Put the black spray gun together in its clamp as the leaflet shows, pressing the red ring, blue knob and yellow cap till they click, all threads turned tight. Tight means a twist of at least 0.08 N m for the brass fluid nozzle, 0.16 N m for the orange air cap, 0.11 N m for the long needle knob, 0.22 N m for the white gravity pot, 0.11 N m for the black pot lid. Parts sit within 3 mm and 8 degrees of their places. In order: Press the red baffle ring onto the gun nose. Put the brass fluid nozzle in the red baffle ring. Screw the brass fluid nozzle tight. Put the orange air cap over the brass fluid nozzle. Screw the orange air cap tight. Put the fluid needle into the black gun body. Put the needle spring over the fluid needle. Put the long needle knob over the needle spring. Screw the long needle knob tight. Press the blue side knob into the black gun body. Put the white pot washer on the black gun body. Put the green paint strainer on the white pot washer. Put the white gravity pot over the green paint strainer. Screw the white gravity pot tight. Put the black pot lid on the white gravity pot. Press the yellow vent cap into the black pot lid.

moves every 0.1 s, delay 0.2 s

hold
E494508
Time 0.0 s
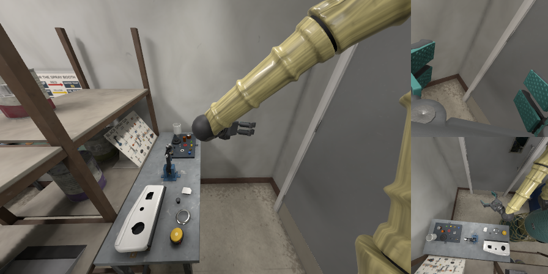C531 R538570383568530567573486433112e577470304 E489532

E481526
E469541
E469542
hold
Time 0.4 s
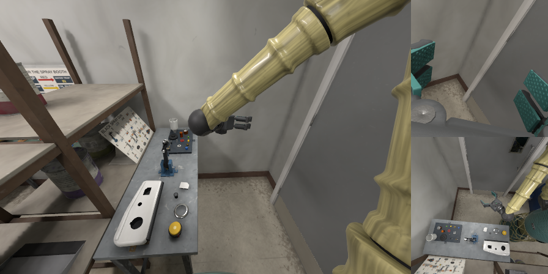C536 R528568386563530571577486437112e572468309 E485536

hold
hold
hold
hold
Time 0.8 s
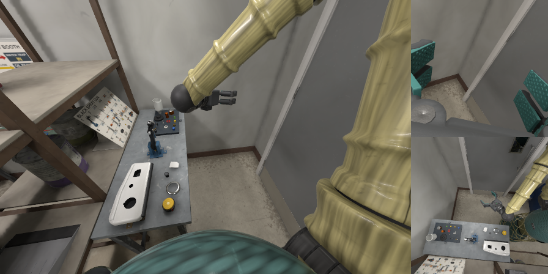C542 R516565388558530575581486443112e566466315 E481542

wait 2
R500498500
R500494500e500495500
R500488499e499488501
R499482499e499481501
R499477500e500478499
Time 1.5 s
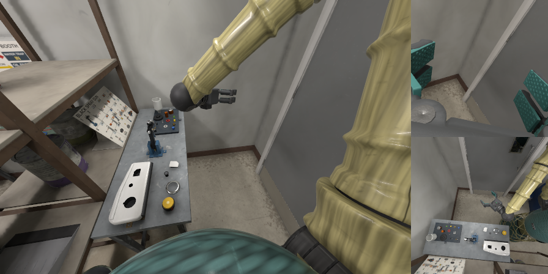C542 R516565388558530575581486443112e566465315 E481542

R500472500e503477496
R500474500e502478497
R500478499e500479500
R499480500e499479501
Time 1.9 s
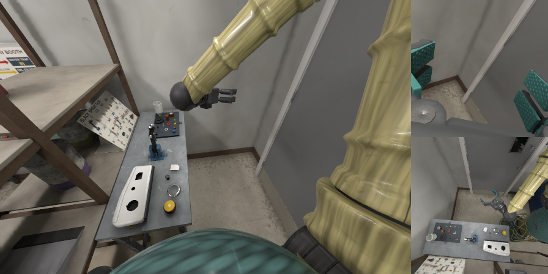C542 R516563388558530575581486443112e567464314 E481542

R499480500e499479501
R500480500e500479501
R500478499e500479500
R500479499e500479500
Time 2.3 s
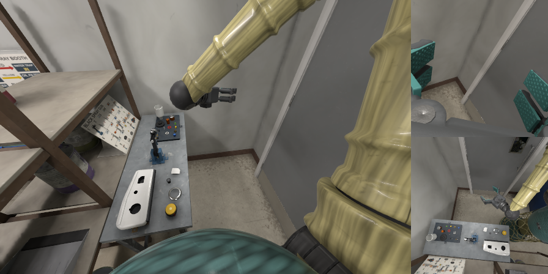C542 R516563388558531575581486443112e567464314 E481542

R500479500e500479500
R500479500e500479500
R499479500e500479500
R499481499e499480501
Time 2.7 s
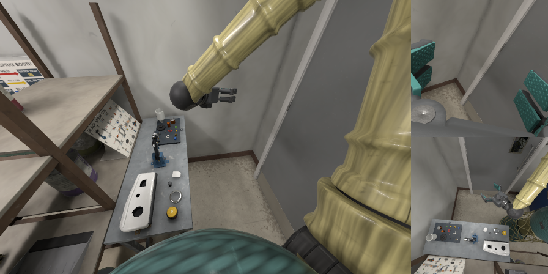C542 R516563388558530575581486443112e567464314 E481542

R500485500e497481504
R500492500e497488504
hold
hold
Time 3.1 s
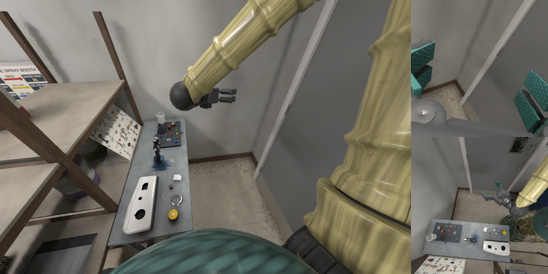C542 R516565388558531575581486443112e566465315 E481542

hold
hold
hold
R498500500
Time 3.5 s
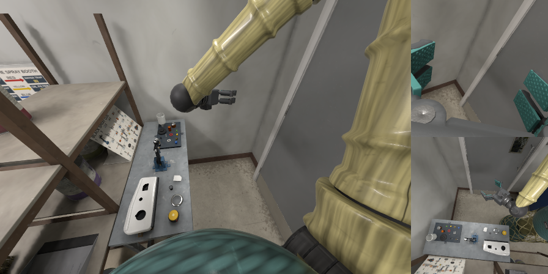C542 R516565388558531575581486443112e566466315 E481542

R493502498500498501500e497498498
R484505494499494502500e492496494
R474508490497490504500e487493490
R464513484496487506500e481490487
